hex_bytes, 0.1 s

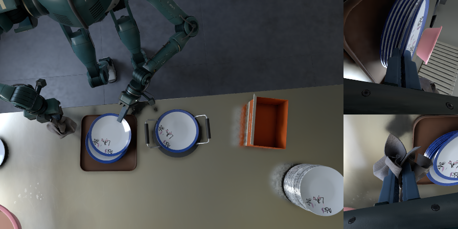R -465 1012 124, 3 98 -17, 98 1 21, 7. L -237 1128 130, -47 40 -78, -22 -92 -34, 3. Base. Camera 2000, -2 99 13, 100 2 0

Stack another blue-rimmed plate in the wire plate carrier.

800800800800800800F2080B8647CD7C0803805FEE800800800
